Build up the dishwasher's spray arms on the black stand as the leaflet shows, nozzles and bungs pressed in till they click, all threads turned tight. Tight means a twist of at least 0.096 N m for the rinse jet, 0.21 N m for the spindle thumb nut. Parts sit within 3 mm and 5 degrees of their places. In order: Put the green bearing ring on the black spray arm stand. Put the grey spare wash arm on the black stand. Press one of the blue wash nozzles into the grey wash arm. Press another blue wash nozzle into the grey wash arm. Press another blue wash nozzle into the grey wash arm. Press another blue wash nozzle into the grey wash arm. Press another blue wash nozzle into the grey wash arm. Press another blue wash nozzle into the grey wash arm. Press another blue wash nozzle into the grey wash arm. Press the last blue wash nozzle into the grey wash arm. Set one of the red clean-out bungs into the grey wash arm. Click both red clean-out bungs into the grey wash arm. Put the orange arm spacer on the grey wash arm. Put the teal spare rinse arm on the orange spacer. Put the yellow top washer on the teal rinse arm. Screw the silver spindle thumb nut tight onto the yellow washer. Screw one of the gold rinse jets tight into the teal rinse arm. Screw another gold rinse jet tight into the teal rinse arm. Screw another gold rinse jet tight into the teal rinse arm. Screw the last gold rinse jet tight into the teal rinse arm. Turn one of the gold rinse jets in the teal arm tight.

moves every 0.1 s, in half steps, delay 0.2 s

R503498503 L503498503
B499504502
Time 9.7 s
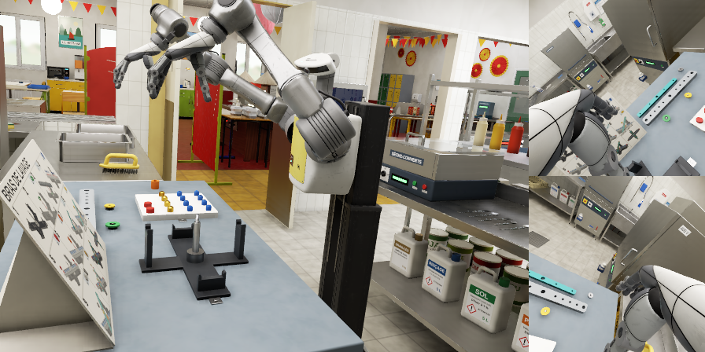C513 R398516605500600500401500484104t509490633i525612635m507613635r489613631e451496687 L453515502500600500599500516104t509510633i525388635m507387635r489387631e537524479

B495513507
B490524514
B486536521
B482545526
B479552529
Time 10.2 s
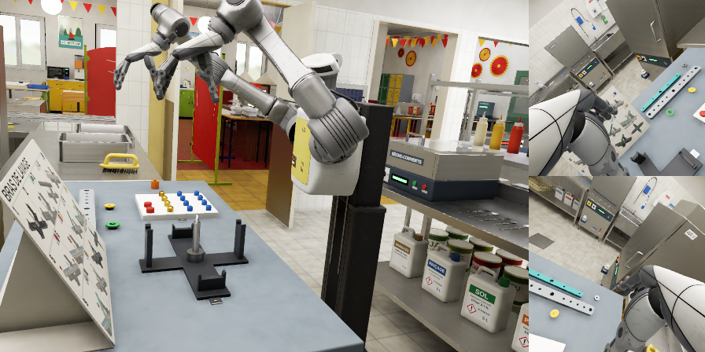C513 R403517594501600500402500480104t509490633i525612635m507613635r489613631e453496679 L461514493501600500598499520104t509510633i525388635m507387635r489387631e544524473

B477556532
B477556532
B478554531
B480549529
L498496507 B484540524
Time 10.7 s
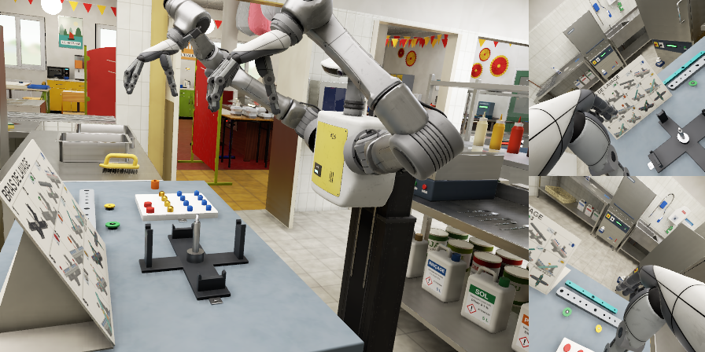C513 R427516547500600500405500469104t509490633i525612635m507613635r489613631e465496640 L496515454500600500595500531104t509510633i525388635m507387635r489387631e579524446

B488531518
B492520511
hold
hold
hold
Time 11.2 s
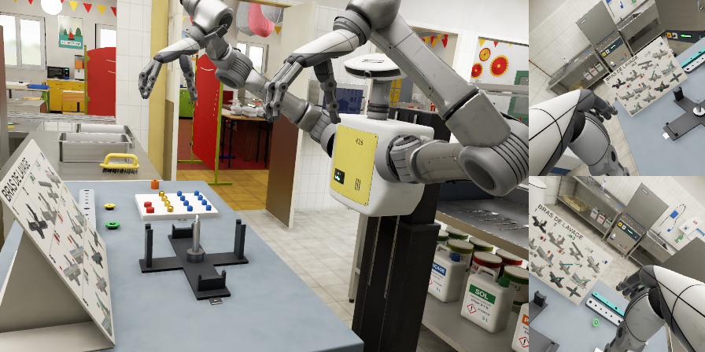C513 R443516522500600501407500463104t509490633i525612635m507613635r489613631e476497614 L519515433500600501593500537104t509510633i525388635m507387635r489387631e604524429

hold
R509496495
hold
hold
hold
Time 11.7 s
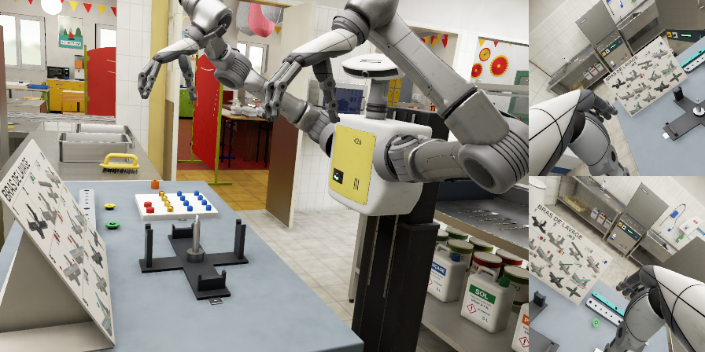C513 R443516522500600500407500463104t509490633i525612635m507613635r489613631e476496614 L518515434500600500593500537104t509510633i525388635m507387635r489387631e605524429

hold
hold
hold
Rr500498500
Rr499474500
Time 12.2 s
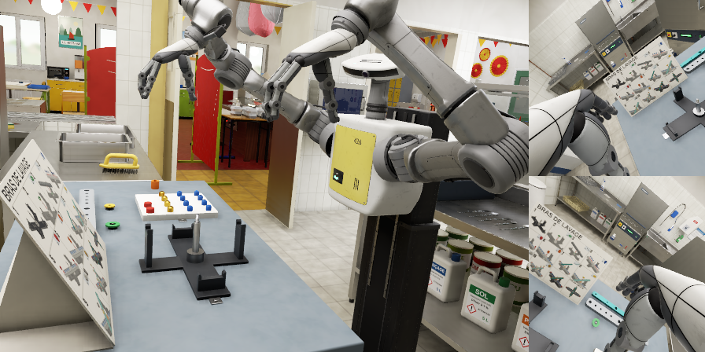C513 R442516523500600500407500463104t509490633i525612635m507613635r489613631e476496614 L518515434500600500593500537104t509510633i525388635m507387635r489387631e605524429

Ri501500500r499442481
Rr500439454
Rr502464448
Rr502490466
hold
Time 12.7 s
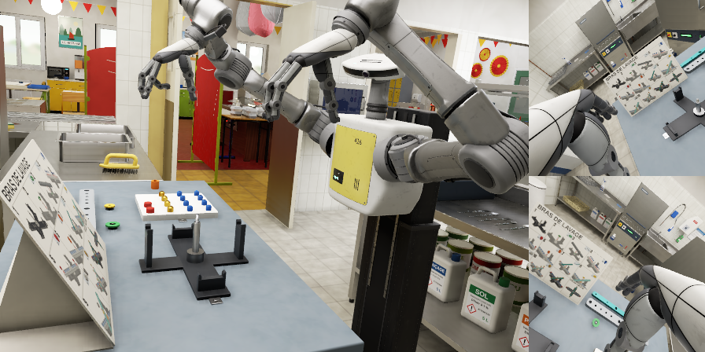C513 R442516523500600500407500463104t509490633i526612635m507613635r488546597e476496614 L518515434500600500593500537104t509510633i525388635m507387635r489387631e605524429

Rr500500494
hold
R503500501497500499500r500500497
R507500495492500496500
R513502489486500490500e496506501
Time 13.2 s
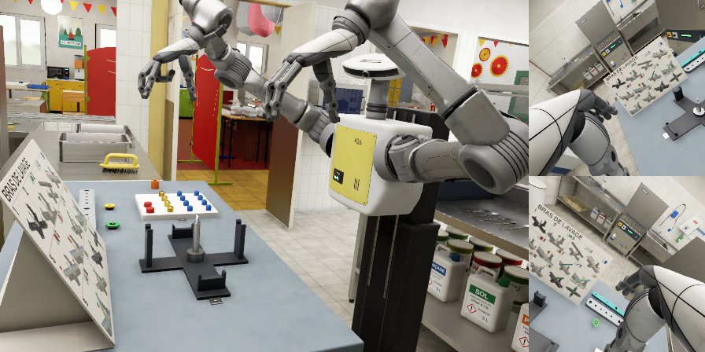C513 R442516523500600500407500463104t509490633i526612635m507613635r489543572e476496614 L518515434500600500593500537104t509510633i525388635m507387635r489387631e605524429

R518504480477500485500e494510507
R526502473469500480500e489516511
R533498468462502474500e487520516
R539494466457504465500e486524518
R544484464451506456500e485528523
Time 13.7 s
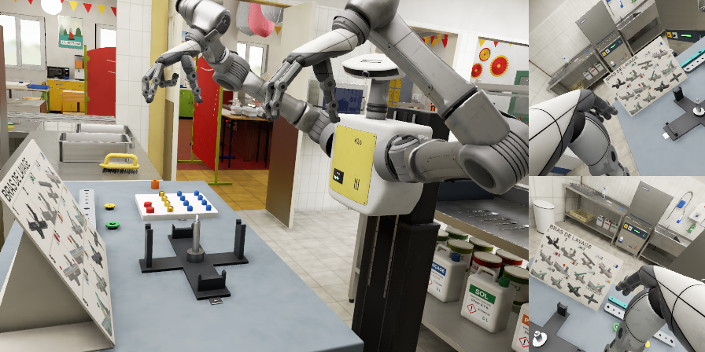C513 R448517516513597480407505463104t509490633i526612635m506613635r490543571e475498616 L518515434500600500593500537104t509510633i525388635m507387635r489387631e605524429

R548472463445510446500e485532527
R547456467442514436500e483534530
R542440476438518425500e482538537
R530420489435522411500e481542541
R511408502437524400500e483544541
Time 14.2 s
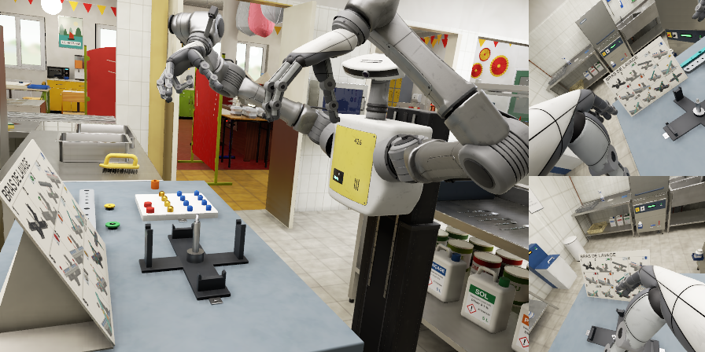C513 R461508503548561437412531463104t509490633i526612635m506613635r490543571e471504623 L518515434500600500593500537104t509510633i525388635m507387635r489387631e605524429

R485400516439526388500e485550544
R454400532439528378500e486548544
R430410541439528367500e488552541
R425434535444524363500e487558522
R445466512449516363500e486560497
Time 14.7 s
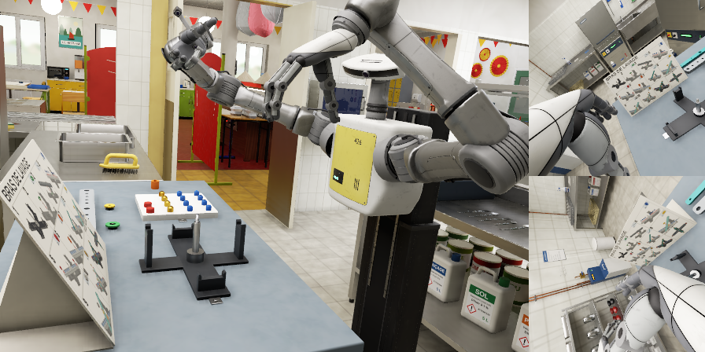C513 R457479505539463416461576448104t509490633i526612635m506613635r490543571e468514636 L518515434500600500593500537104t509510633i525388635m507387635r489387631e605524429

R480492486451506369500
R502504476451500371500
R495504487454498368500
R468504512462502371500
R446510533473508384500e500496496
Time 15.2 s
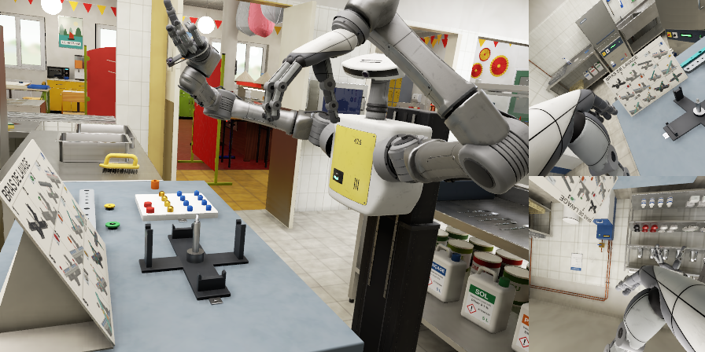C513 R444472504452434442542540419104t509490633i526612635m506613635r490543571e465527634 L518515434500600500593500537104t509510633i525388635m507387635r489387631e605524429

R443522543485512397500e503482507
R453540539492512405500e504478516
R468556535497514407500e505474513
R487570533505514411500e505476513
R506578534511514415500
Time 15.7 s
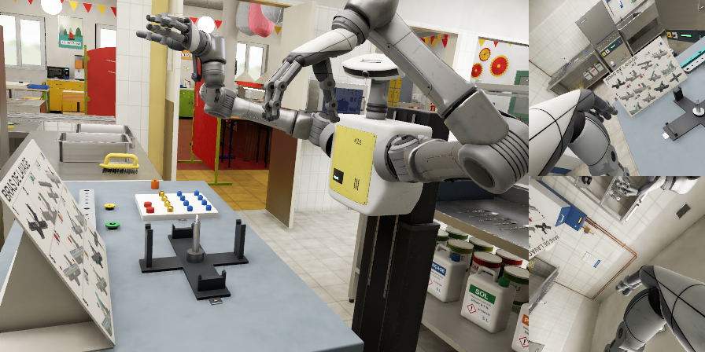C513 R429482513410500457542475413104t509490633i526612635m506613635r490543571e465525634 L518514434500600500593500537104t509510633i525388635m507387635r489387631e605524429

R523580538514516418500
R532580550515518422500
R530578574516524423500
R518572611513538422500
R500558641506552425500
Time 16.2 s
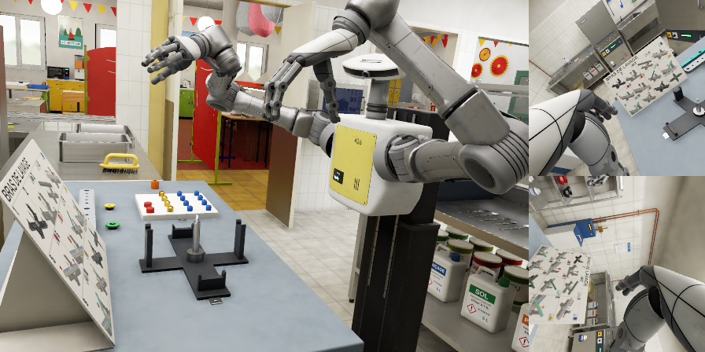C513 R433507524433569474502466406104t509490633i526612635m506613635r490543571e466519640 L518515434500600500593500537104t509510633i525388635m507387635r489387631e605524429

R489540652501558435500
R488528645500558449500
R492518627500554460500
R497516610500550466500
R501512594500544472500
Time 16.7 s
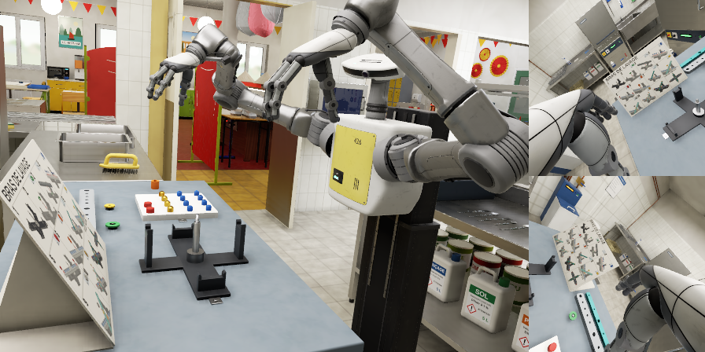C513 R434522562477597497443484420104t509490633i526612635m506613635r490543571e471517661 L518514434500600500593500537104t509510633i525388635m507387635r489387631e605524429

R504508578500536478500
R504506561501528485500
R504502544501518491500
R503500525500510496500
R500498511
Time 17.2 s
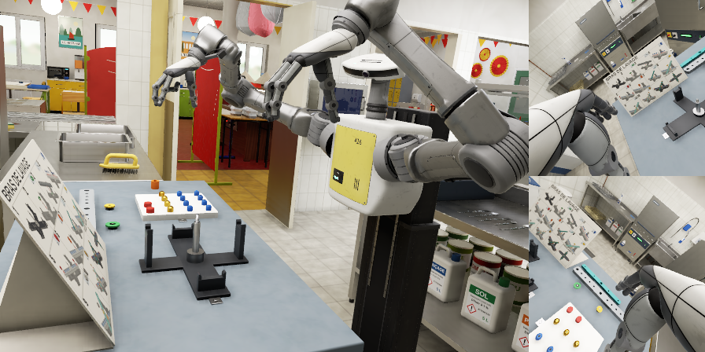C513 R436526584499600500417499444104t509490633i526612635m506613635r490543571e478516675 L518514434500600500593500537104t509510633i525388635m507387635r489387631e605524429

hold
hold
hold
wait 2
R503498503
hold
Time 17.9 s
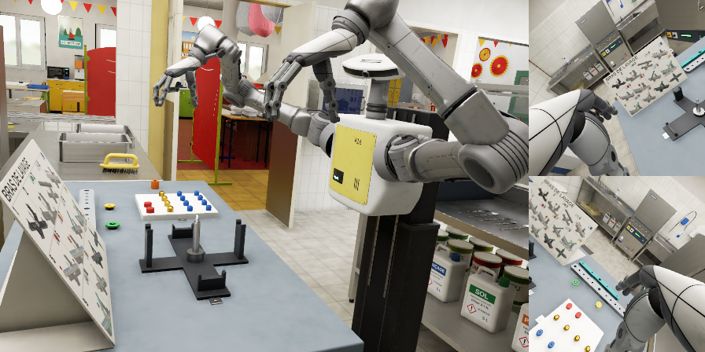C513 R436526586500600500415500447104t509490633i526612635m506613635r490543571e479516676 L518514434500600500593500537104t509510633i525388635m507387635r489387631e605524429

R503498503
R503498503
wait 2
R501480502t501505501i500496501m500497500
R500462500t501508501i500493501m500493500
R496466491500498500500t502510500i500491500m500491500
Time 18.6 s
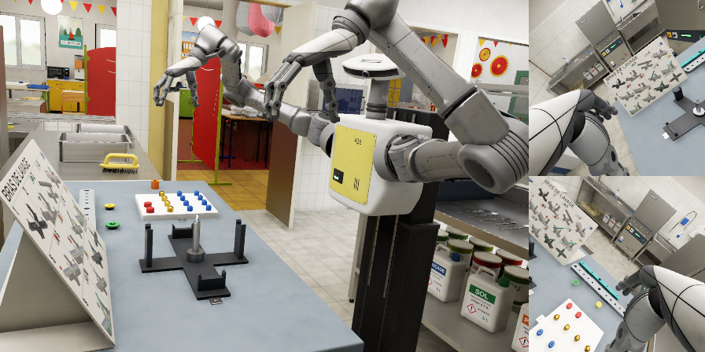C513 R436525586500600500415500447104t509490633i526612635m506613635r490543571e479516677 L518515434500600500593500537104t509510633i525388635m507387635r489387631e605524429

R492482479500494500500t502510500i500491499m500490500
R483514466500488500500t502510500i500491499m500490500
R476544453500482500500t502510500i500490500m500489500
R470566443500476500500t502510500i500490500m500489500
R468576437500474500500t501509500i500494500m500489500
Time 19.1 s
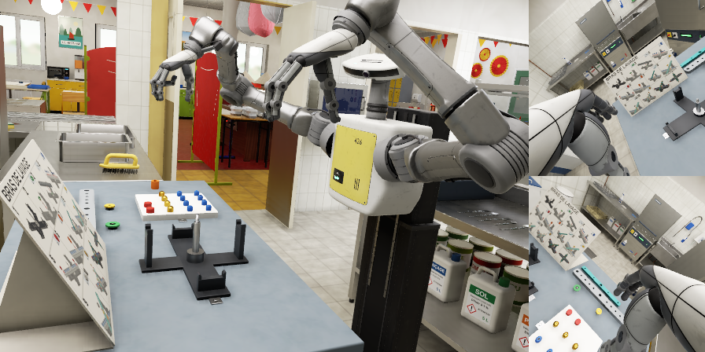C513 R433522579500600500419500441074t511506634i526596635m506597635r490543571e476514670 L518515434500600500593500537104t509510633i525388635m507387635r489387631e605524429

R468580437498474501500t501503500i500495500m500495500
R468580437498474501500t500503500i500496500m500496500
R468580437499474503500t500507499i500495500m500496499
R470582437499474503500t500499500i500499500m500499500
R470582438498474501500t500503500i500498500m500498500
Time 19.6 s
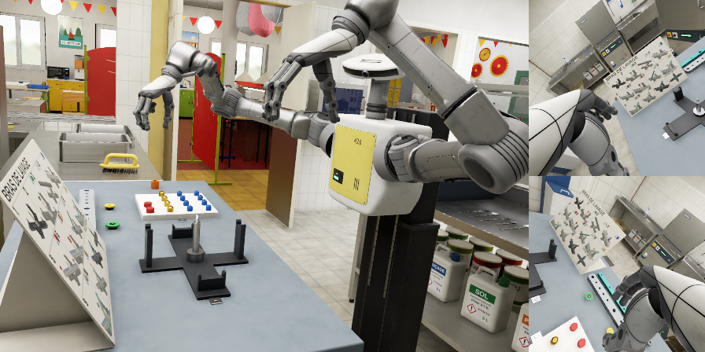C513 R424544562501600501436501423053t513516634i526586635m506585635r490543571e469526659 L518515434500600500593500537104t509510633i525388635m507387635r489387631e605524429

R469584439498474501500t500498500i500501500m500501500
R469584441496474501500t500499500
R470584443497476503500i500501500
R470584443499476503500
R472584442498476501500
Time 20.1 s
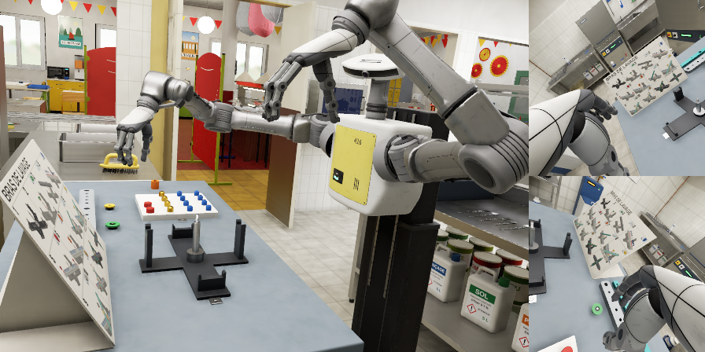C513 R414567544501600500457501410051t513517634i526585635m506584635r490543571e464540643 L518515434500600500593500537104t509510633i525388635m507387635r489387631e605524429

R473584446498478501500
R476580453499482503500
R482572470499488503500e507528446
R492562484e507526467
R496544495e506524483
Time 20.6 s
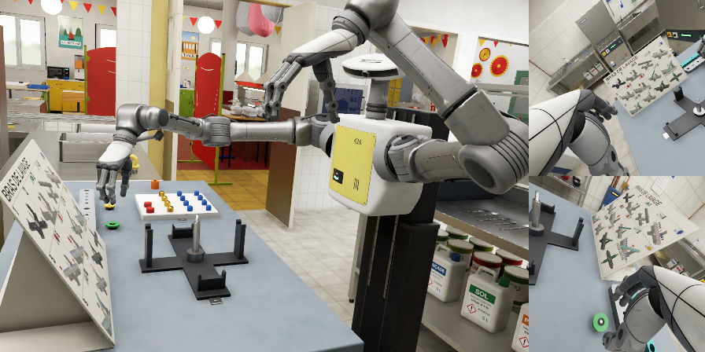C513 R407590529501600501476501403052t513517634i526585635m506585635r490543571e464550624 L518515434500600500593500537104t509510633i525388635m507387635r489387631e605524429

R500528500499500503500e502514489
Re502506493
R503504503
R501500504
R501498504
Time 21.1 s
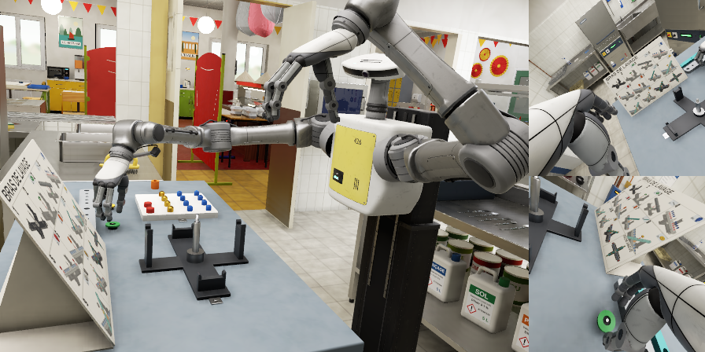C513 R406599527500600500478500403052t513517634i526585635m506585635r490543571e465555620 L518515434500600500593500537104t509510633i525388635m507387635r489387631e605524429

hold
hold
R500508500
R499518498
R500526500
R501526502
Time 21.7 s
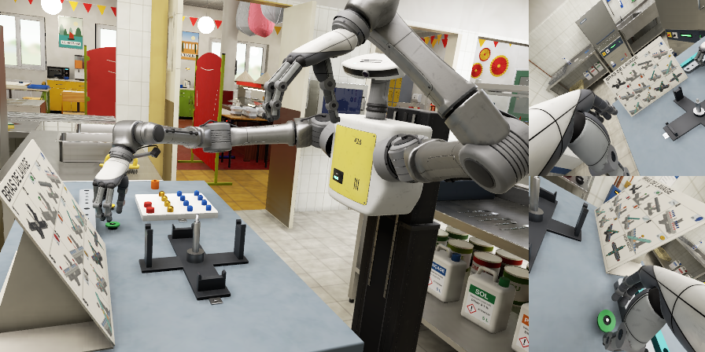C513 R406600527500600500478500403052t513517634i526585635m506585635r490543571e465555620 L518515434500600500593500537104t509510633i525388635m507387635r489387631e605524429

R501520504
R501514504
hold
hold
Rm501500501
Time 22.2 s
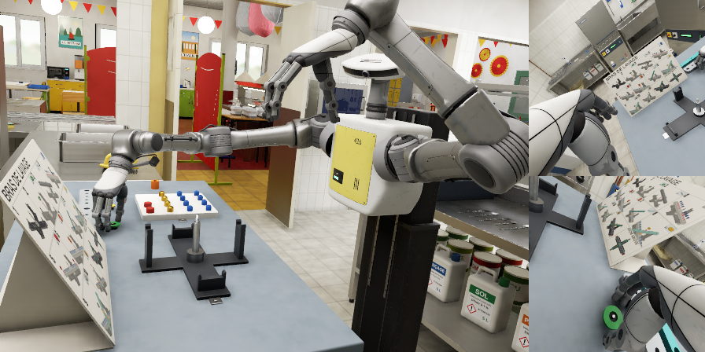C513 R405606527500600500478500403051t513517634i526585635m506584635r490543571e466559619 L518515434500600500593500537104t509510633i525388635m507387635r489387631e605524429

hold
Rt500502500i500498500m500499500
Rt501505500i500495500m500495500
Rm500495500
Rt501504500i500495500m500495500
Rt501503500i500495500m500494500
Rt500503500i500495500m500495500
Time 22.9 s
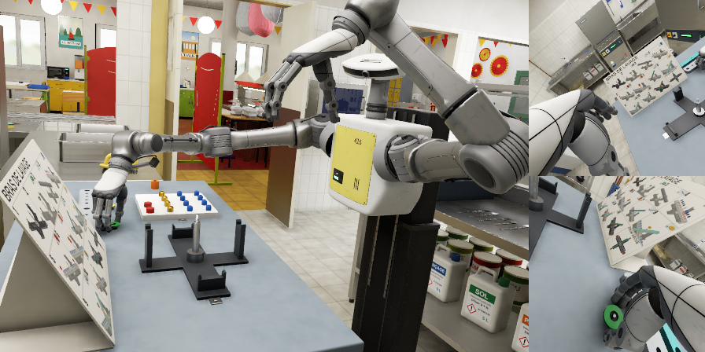C513 R405607527500600500478500403043t514521634i526580635m507580636r490543571e466559619 L518515434500600500593500537104t509510633i525388635m507387635r489387631e605524429

Rt500503500i500495500m500495500
Rt500503500i500495500m500494500
Rt501503500i500495500m500495500
Rt500499500i500495500m500499499
Rt500504500i500499500m500498499
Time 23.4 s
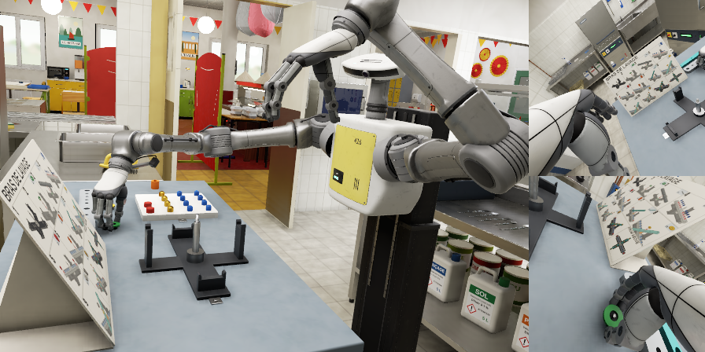C513 R405607527500600500478500403032t514524634i526572635m507572636r490543571e466559619 L518515434500600500593500537104t509510633i525388635m507387635r489387631e605524429

Rt501511498i499497499m499495498r500501498
Rt502517496i499495498m499492497r500500497
Rt501512497i499495498m500494498r500500497
R503496503t501512498i499493498m500493498r500500497
R503482503t501512498r500500497
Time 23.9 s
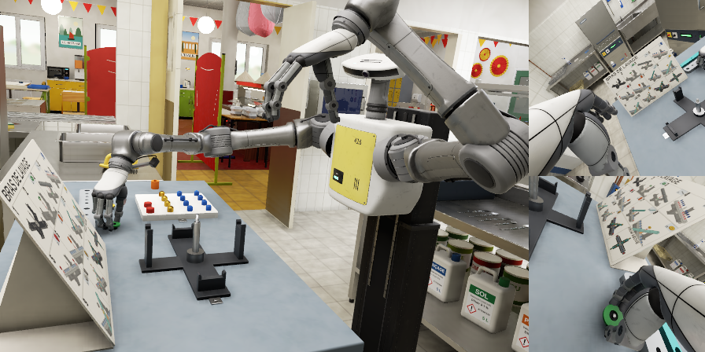C513 R405607527500600500478500403028t515526634i526572635m506570635r490543569e466559619 L518515434500600500593500537104t509510633i525388635m507387635r489387631e605524429

R504466500t501512498r500500497
R513448495500502500500t501513497r500500497
R525440488500504500500t501514497r500501497
R545440472500512500500t501515497m500493498r500501497
R564446461500522500500t501517496i499492498m500492497
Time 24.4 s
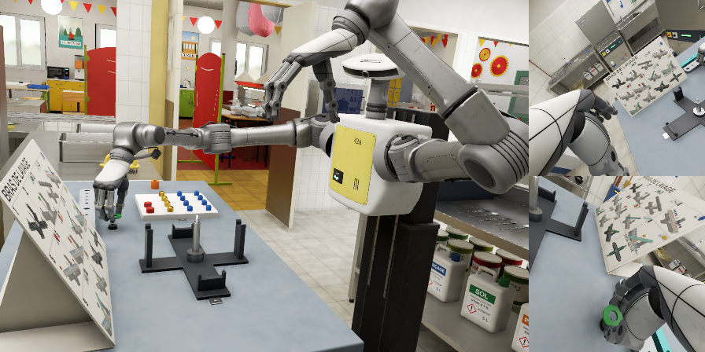C513 R407598526500600500476500403029t514526634i526571635m507570635r490544564e465556619 L518515434500600500593500537104t509510633i525388635m507387635r489387631e605524429

R574450453500526500500t501518496i499491498m500491497r500501498
R577454450500526500500t501518496e501482480
R581458448499526498500t501517496r499502499e502478471
R582458450499528498500t501517496
R582460450500528500500t501518496
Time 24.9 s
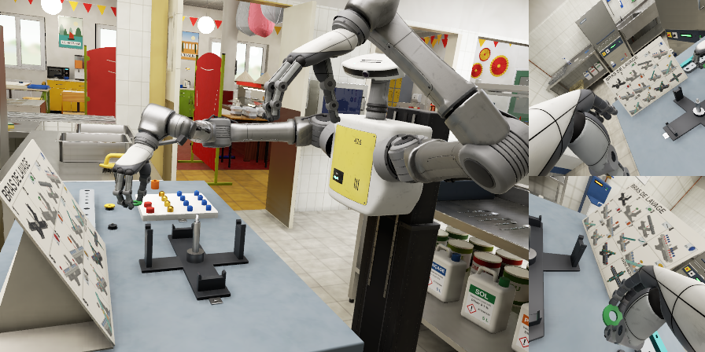C513 R425585513500600501456500410028t515526634i526571635m507570635r489545560e465551619 L518515434500600500593500537104t509510633i525388635m507387635r489387631e605524429

R583462447500528500500t501518496
R583466447500528500500t501518496
R583468447500528500500t501517496
R584470445500528500500t501517496
R584472445500528500500t501518496
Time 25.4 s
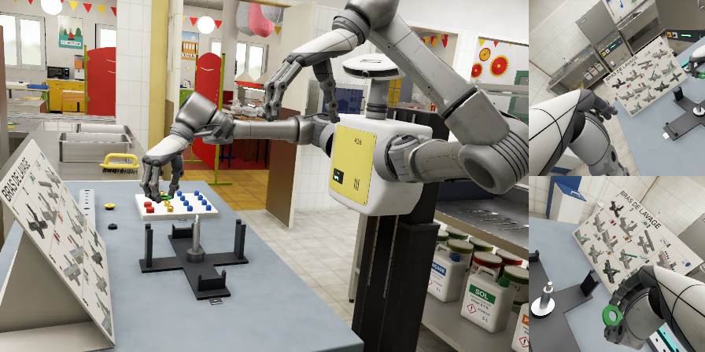C513 R447575498500600500433500425028t515526634i526571635m507570635r489547560e467546607 L518515434500600500593500537104t509510633i525388635m507387635r489387631e605524429

R576482452500526500500t501518496
R564492461500520500500t501517496e528486438
R544510475500512500500t501517496
R525524488500506500500t501518496
R511528496t501518496
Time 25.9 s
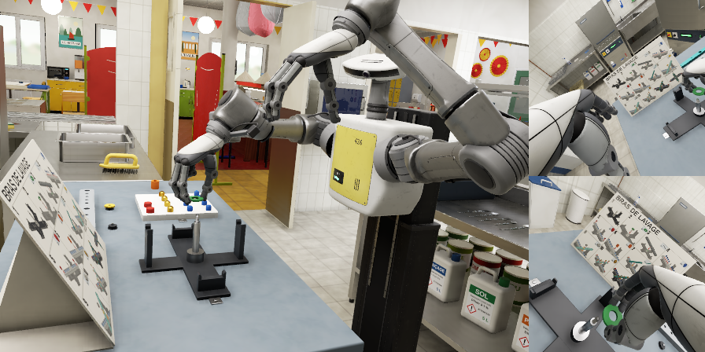C513 R467571484500600500418500443028t515526634i526571635m507570635r489547560e474541587 L518515434500600500593500537104t509510633i525388635m507387635r489387631e605524429

R504524500t501518496
R503512503t501518496
Rt501518496
Rt501518496
R501498502t500518496
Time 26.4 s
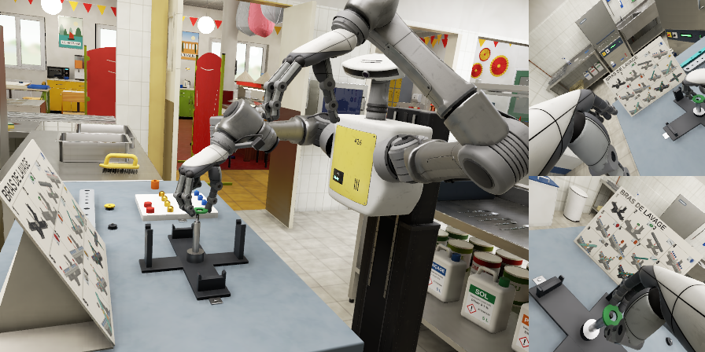C513 R470577483500600500417500444028t515526634i526571635m507570635r489547560e476544585 L518515434500600500593500537104t509510633i525388635m507387635r489387631e605524429

R501500502t500518496
R496510501t500518496
R494522500t500518495
R496530501t500518495
R500536504t500518495
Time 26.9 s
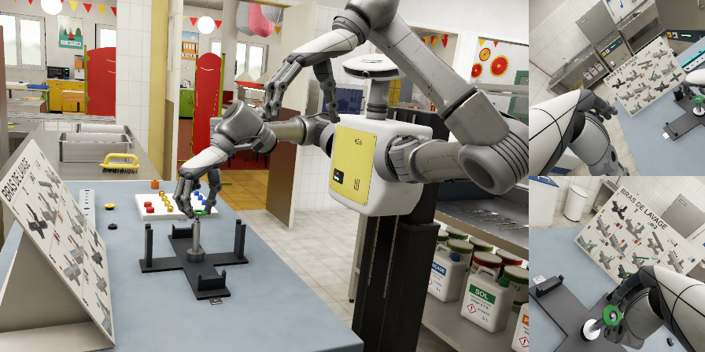C513 R469578483500600500417500444028t515526634i526571635m507570635r489547560e476545585 L518515434500600500593500537104t509510633i525388635m507387635r489387631e605524429

R501546504t500517496
R501556504t500517496
R501556504t500517496e503528501
R501552504t500517496
R501538502t500517496
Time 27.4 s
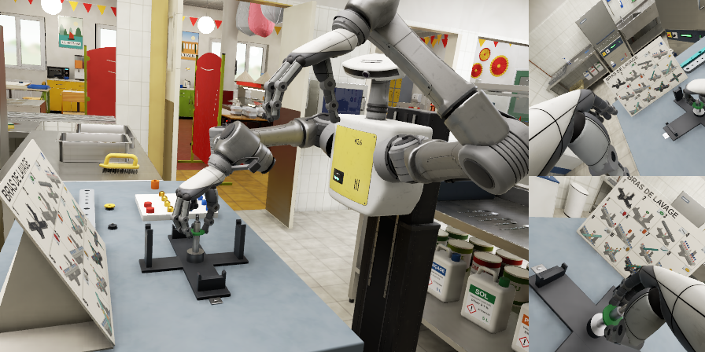C513 R469592483500600500417500444028t515526634i526571635m507570635r489547560e476553586 L518515434500600500593500537104t509510633i525388635m507387635r489387631e605524429

R501526502t500517496
R501510504t500517496
Rt500517496
Rt500517496
Rt500517496
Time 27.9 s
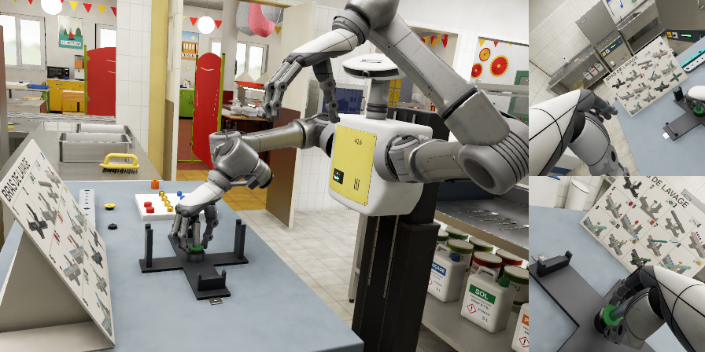C513 R468599483500600500417500444028t515526634i526571635m507570635r489547560e476557586 L518515434500600500593500537104t509510633i525388635m507387635r489387631e605524429

Rt500513497i499494499m500493498
R501498502500502500500t500504499i500498499m500498499
Rt500499500i500501500m500501500
hold
Ri500501500m500501500
Rt500499500i500501500m500501500
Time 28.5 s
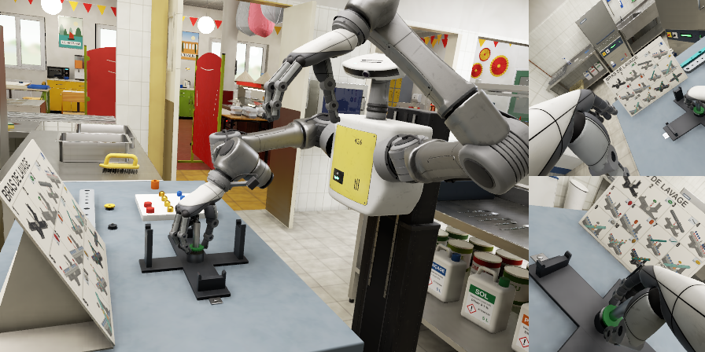C513 R468599483500600500417500445031t514524634i526572635m507571636r489547560e476557586 L518515434500600500593500537104t509510633i525388635m507387635r489387631e605524429

R503496503t500498500i500503500m500503500
R503480503t499494500i500507500m500508500r500499503
R501460502t499492500i500509500m500511500r501497506
R501434502t499491500i499510500m500512500r501497507
R501416504t499491500i499510500m500511500r500499507
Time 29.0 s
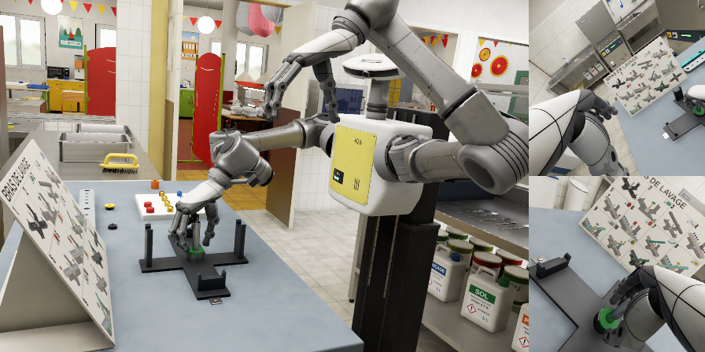C513 R469597483500600500417500445041t514520634i526578636m507578636r489546562e476557586 L518515434500600500593500537104t509510633i525388635m507387635r489387631e605524429

R498414507i500508500r500500505e498448494
R490424512t500498500e496448500
R474448523e491468510
R457470533500502500500
R437486547500504500500
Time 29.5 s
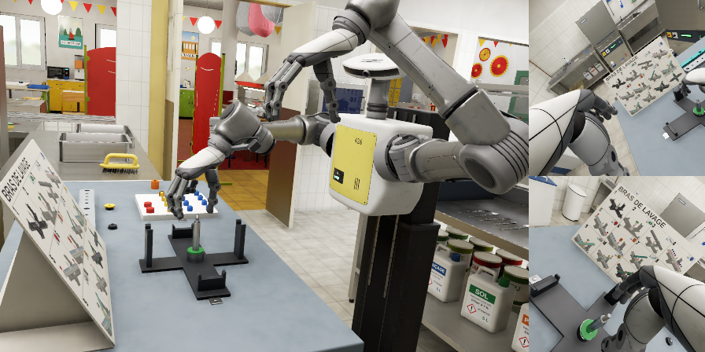C513 R467577484500600500417500445064t512511634i526591636m507590636r489544571e475545586 L518515434500600500593500537104t509510633i525388635m507387635r489387631e605524429

R424496559500506500500
R419502563500506500500
R417502563500506500500
R418504565500506500500e482504549
R419506563500506500500e486502548
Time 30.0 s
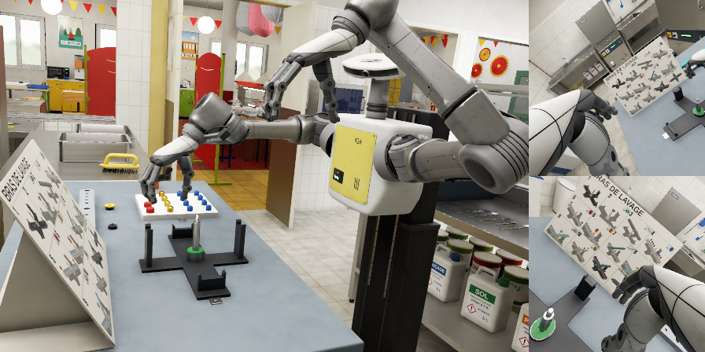C513 R447575498500600500414500448063t512511634i526591636m507590636r489544571e470544598 L518515434500600500593500537104t509510633i525388635m507387635r489387631e605524429

R419510563500506500500e488504543
R417510563498506501500e490508540
R418512565499506503500e491510538
R418514565501506502500e493508533
R419516563500506500500e495508527
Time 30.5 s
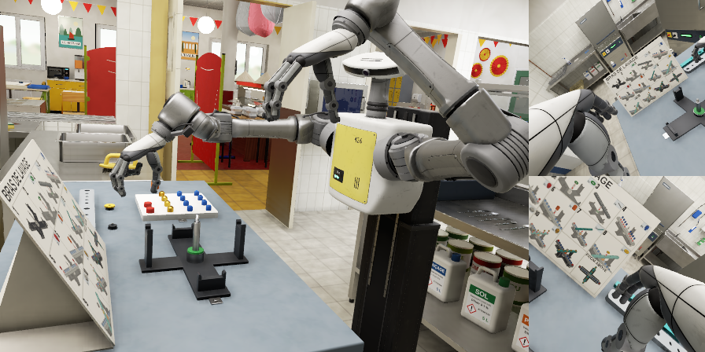C513 R424578515501600500412500453063t512511634i526591636m507590636r489544571e466545612 L518515434500600500593500537104t509510633i525388635m507387635r489387631e606523429

R420516560498506501500e497506525
R419518563499506503500
R420520564501506502500
R419522563500506500500
R422526559498506501500
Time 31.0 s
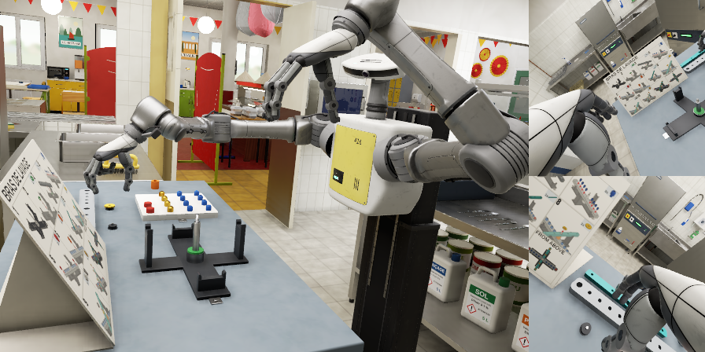C513 R401583531500600500409500458063t512511634i526591636m507590636r489544571e464547621 L518515434500600500593500537104t509510633i525388635m507387635r489387631e605524429

R429528555499506503500
R437530549
R458536535
R478542521
R491536510
